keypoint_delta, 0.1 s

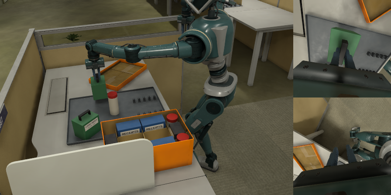R 249 630 1847, 0 100 1, 88 1 -47, 26. L -338 760 1466, 0 100 2, 98 -1 21, 16. Base. Camera 949, -2 53 85, 100 4 0

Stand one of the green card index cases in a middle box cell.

R500500500 L503451492495500500506500501 B500500500
